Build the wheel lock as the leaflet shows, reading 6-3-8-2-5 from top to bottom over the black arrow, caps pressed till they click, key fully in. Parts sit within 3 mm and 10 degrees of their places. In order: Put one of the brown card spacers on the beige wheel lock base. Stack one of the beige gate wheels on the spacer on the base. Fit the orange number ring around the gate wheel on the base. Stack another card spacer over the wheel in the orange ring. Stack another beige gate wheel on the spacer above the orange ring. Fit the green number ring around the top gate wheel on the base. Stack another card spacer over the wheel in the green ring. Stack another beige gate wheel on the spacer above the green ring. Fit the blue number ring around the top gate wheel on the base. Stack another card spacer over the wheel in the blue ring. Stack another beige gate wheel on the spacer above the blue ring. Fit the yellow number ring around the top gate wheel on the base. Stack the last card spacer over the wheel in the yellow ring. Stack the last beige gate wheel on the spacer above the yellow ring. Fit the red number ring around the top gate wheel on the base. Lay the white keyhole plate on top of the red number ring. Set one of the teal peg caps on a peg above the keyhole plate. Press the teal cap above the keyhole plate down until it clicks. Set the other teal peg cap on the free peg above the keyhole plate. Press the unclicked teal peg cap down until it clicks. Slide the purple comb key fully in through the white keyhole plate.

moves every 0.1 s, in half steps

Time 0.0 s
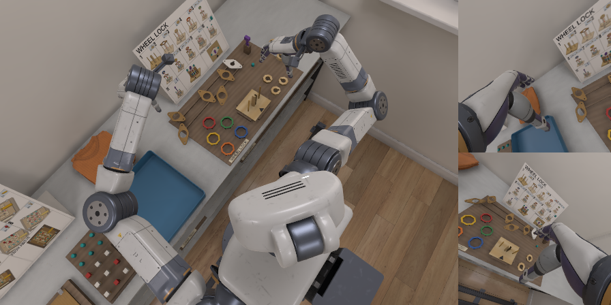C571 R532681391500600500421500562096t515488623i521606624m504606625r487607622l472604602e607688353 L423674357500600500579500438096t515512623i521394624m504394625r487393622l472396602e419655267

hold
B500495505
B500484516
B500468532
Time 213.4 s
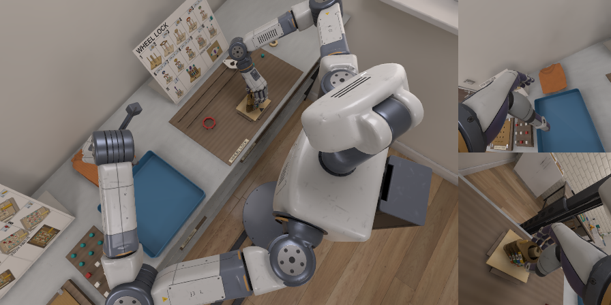C571 R518737398490598484580498439049t515515624i521578625m504579626r487573622l472575609e572655428 L412663306500600500593500462096t515512623i521394624m504394625r487393622l472396602e441651222

hold
Rt500505500i499497500
Rt500502500i500499500m500499500
Rt500499500i500501500m500501500r500501500l500501500
Rt500497500i500503500m500504500r500504500l500504500
Rt500495500i500505500m500506500r500506500l500506500
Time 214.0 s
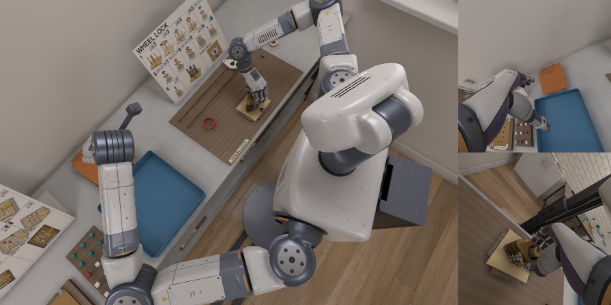C571 R518737398490598484580498439052t515513624i521580625m504580626r487575622l472576609e572655428 L412663306500600500593500462096t515512623i521394624m504394625r487393622l472396602e441651222

Ri500505500m500504500r500511500l501508500
Rr500508500
hold
Rl500503500
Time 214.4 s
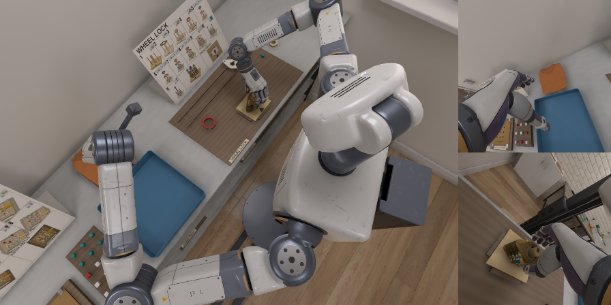C571 R518737398490598484580498439061t515509624i521584625m504584626r487585622l473586609e572655428 L412663306500600500593500462096t515512623i521394624m504394625r487393622l472396602e441651222

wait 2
R500496500t500501500 L500496500
R500486500e500486500 L500486500e500486500
R500474500e500474500 L500474500e500474500
R500474500e500472500 L500474500e500472500
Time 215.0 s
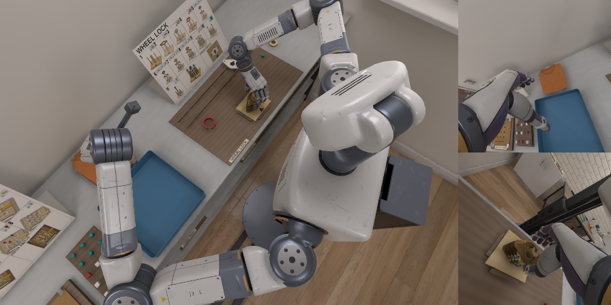C571 R518735398490598484580498439060t515509624i521584625m504584626r487585622l473587609e572653428 L412661307500600500593500462096t515512623i521394624m504394625r487393622l472396602e441648222

R500486500e500486500 L500486500
Re500496500
hold
hold
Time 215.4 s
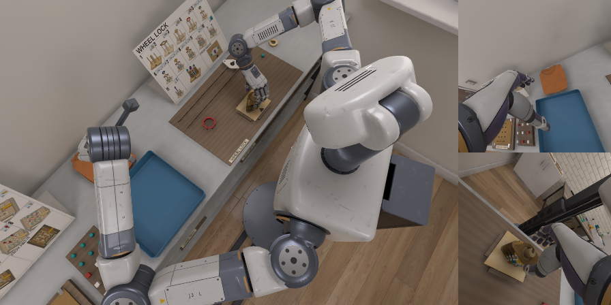C571 R518733398490598484580498439060t515509624i521584625m504584626r487585622l473587609e572651428 L412659307500600500593500462096t515512623i521394624m504394625r487393622l472396602e441646222

hold
hold
hold
hold
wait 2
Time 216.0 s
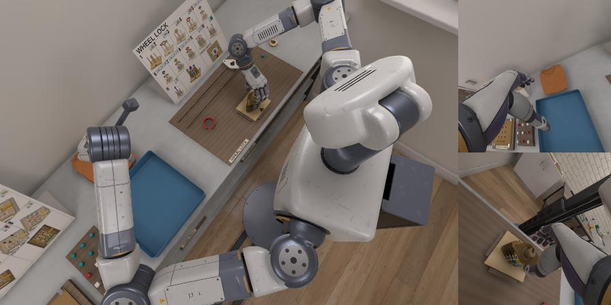C571 R518733398490598484580498439060t515509624i521584625m504584626r487585622l473587609e572651428 L412659307500600500593500462096t515512623i521394624m504394625r487393622l472396602e441646222

hold
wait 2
B499496496
B496485483
B492469466
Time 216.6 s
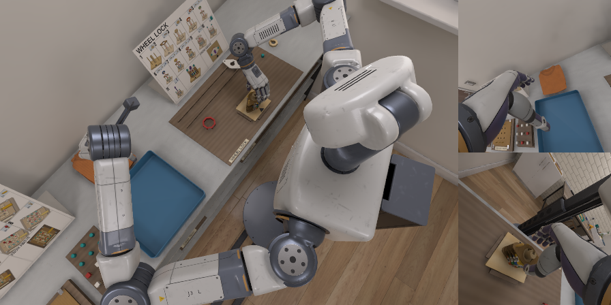C571 R521732400490598485579498438060t515509624i521584625m504584626r487585622l473587609e576651429 L413660309500600500592500461096t515512623i521394624m504394625r487393622l472396602e441646225

B488455450
B488446442
L512496512 B490445440
B493452447
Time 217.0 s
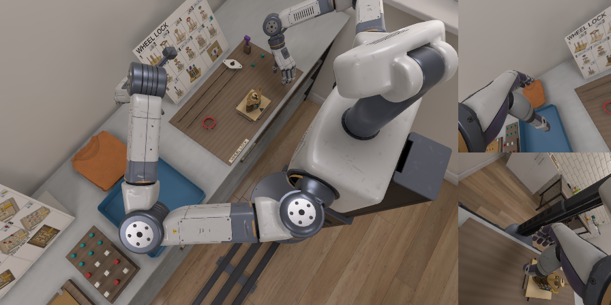C571 R553733423488598486568498427060t515509624i521584625m504584626r487585622l473587609e611651442 L433659351500600500585500447096t515512623i521394624m504394625r487393622l472396602e446646262

B496465461
B499481479
hold
hold
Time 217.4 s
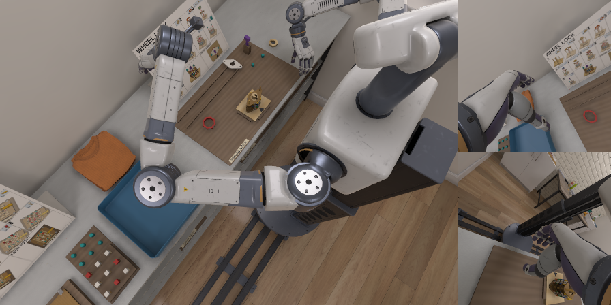C571 R568733432486598487562498422060t515509624i521584625m504584626r487585622l473587609e628651447 L443659370500600499580500441096t515512623i521394624m504394625r487393622l472396602e449646280

hold
hold
R505502504
hold
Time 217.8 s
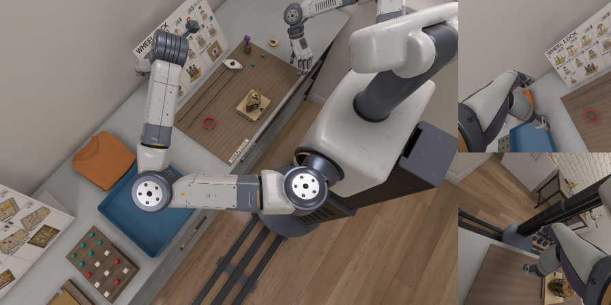C571 R567733431487598487562498422060t515509624i521584625m504584626r487585622l473587609e627651447 L442659368500600500581500441096t515512623i521394624m504394625r487393622l472396602e449646279

hold
hold
hold
hold
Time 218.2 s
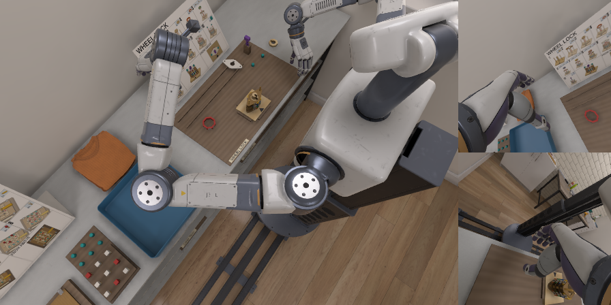C571 R567733431487598487562498422060t515509624i521584625m504584626r487585622l473587609e627651447 L442659368500600500581500441096t515512623i521394624m504394625r487393622l472396602e449646279

hold
R498500510500510500500t500501500m500499500r500497500l500497500
R493500521501522498500t500506500i500497500m500498500
R484500541502544496500t500503500m500497500
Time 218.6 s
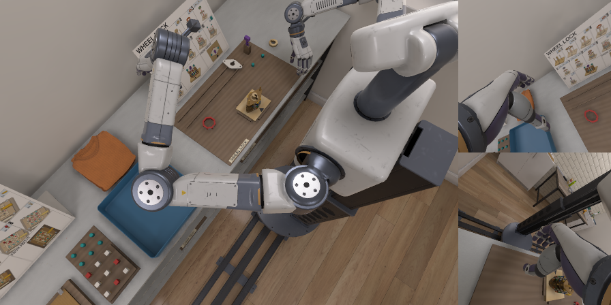C571 R567733433486598488558498418058t515511624i521584625m504583626r487583622l473584609e627651447 L442659368500600500581500441096t515512623i521394624m504394625r487393622l472396602e449646279

R478500558504562495500t500504500
R473500575504580495500t499500500m500499500
R469500589503594493500i500499500m500499500
R464500600501606492500t500499500
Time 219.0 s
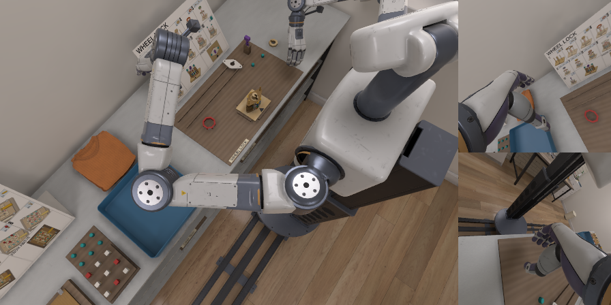C571 R562733446487599497514499401053t515513624i521581625m504581626r487582622l473584609e629651446 L442659368500600500581500441096t515512623i521394624m504394625r487393622l472396602e449646279

R461500607500614491500e502494501
R459498611500618491500
R457500612498616490500
R460508609495612491500
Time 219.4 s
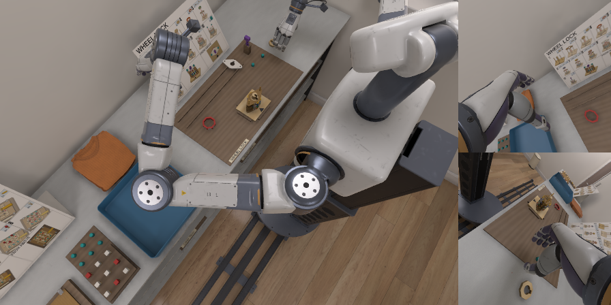C571 R555733467494600503442499418053t515513624i521581625m504581626r487582622l473584609e629651446 L442659368500600500581500441096t515512623i521394624m504394625r487393622l472396602e449647279

R463522602494606493500
R466546590495594496500
R471568575496580498500
R479574556498558499500
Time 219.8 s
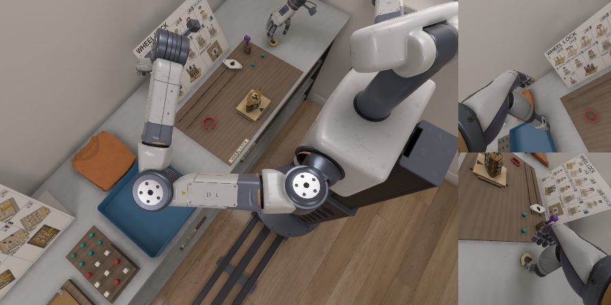C571 R549740484500600500405500468053t515513624i521581625m504581626r487582622l473584609e624654447 L442659368500600500581500441096t515512623i521394624m504394625r487393622l472396602e449646279

R487562538500538500500e466522507
R492538518500520500500e479514504
Re490506502
hold
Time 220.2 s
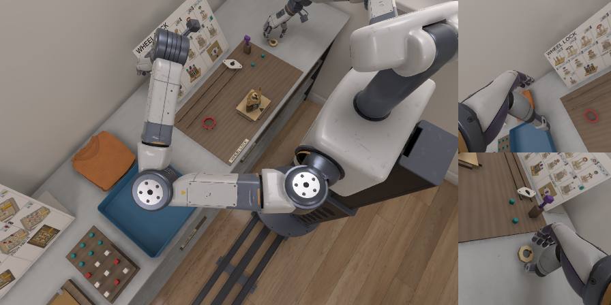C571 R547748489500600499401500485053t515513624i521581625m504581626r487582622l473584609e620658448 L442659368500600500581500441096t515512623i521394624m504394625r487393622l472396602e449646279

R501500498
hold
R500504500
R498508499
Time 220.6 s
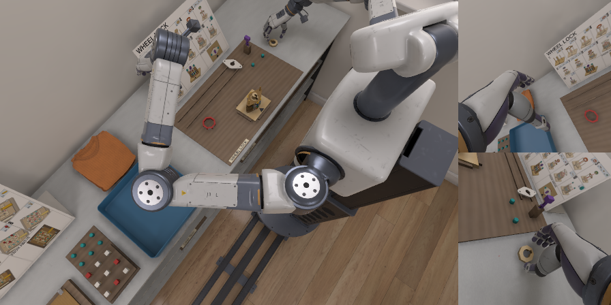C571 R547749489500600500401500485053t515513624i521581625m504581626r487582622l473584609e620658448 L442659368500600500581500441096t515512623i521394624m504394625r487393622l472396602e449646279

R498514499
R498520499
R498526499
R498528499
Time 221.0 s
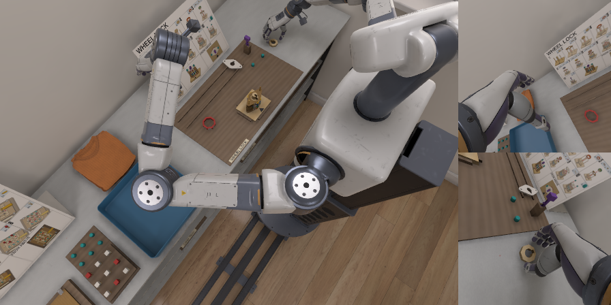C571 R547752489500600500401500485053t515513624i521581625m504581626r487582622l473584609e619660448 L442659368500600500581500441096t515512623i521394624m504394625r487393622l472396602e449646279

R501526498
R502518501
R500512500
hold
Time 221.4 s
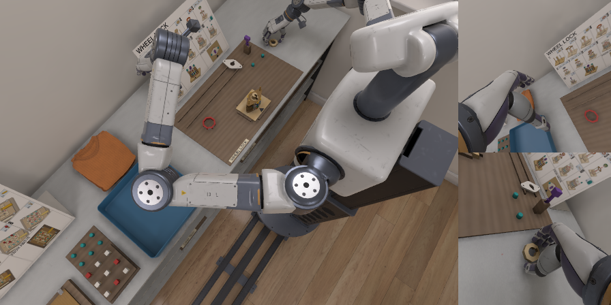C571 R547756489500600500401500485053t515513624i521581625m504581626r487582622l473584609e617662448 L442659368500600500581500441096t515512623i521394624m504394625r487393622l472396602e449646279

hold
hold
Rt500505500i500494500m500494500r500494500l500494500
Ri500490500r500490500l500490500
Ri500495500m500494500r500495500l500495500
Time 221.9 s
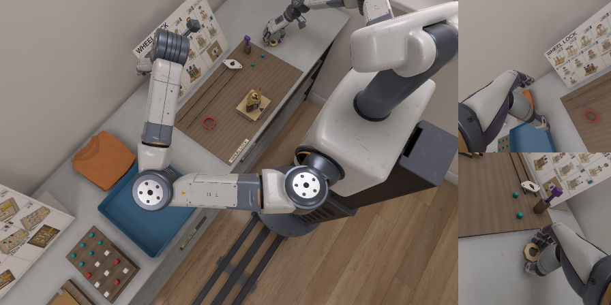C571 R547756489500600500401500485045t515516624i521575626m504576626r487576622l473578609e617662448 L442659368500600500581500441096t515512623i521394624m504394625r487393622l472396602e449646279

Rt500504500i500495500m500495500r500495500l500495500
Rt500499500i500499500m500499500r500495500l500495500
Rt500504499i500496499m500499499r500494500l500494500
Rt500507499
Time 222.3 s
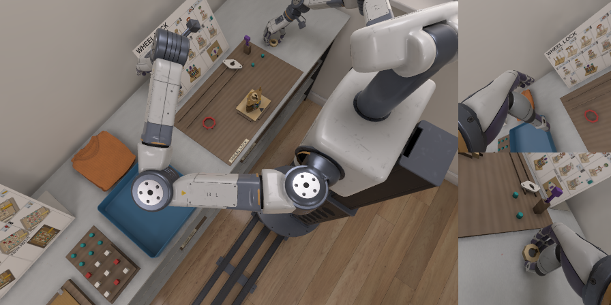C571 R547756489500600500401500485041t515517624i521572625m504573625r487570622l473571609e617662448 L442659368500600500581500441096t515512623i521394624m504394625r487393622l472396602e449646279

Rl500499500
Rt501507500i499496500m500498500r500498500l500499500
Ri499495500m500497500
Ri500494499l500498500
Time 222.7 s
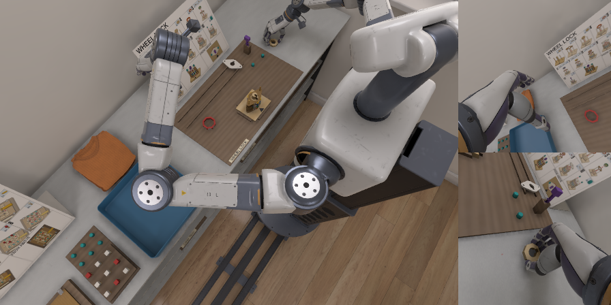C571 R547756489500600500401500485040t515518624i521573626m504573625r487567622l473570609e617662448 L442659368500600500581500441096t515512623i521394624m504394625r487393622l472396602e449646279

Rt501507499m500497499
R500488500
R501464498
R499430493500494500500
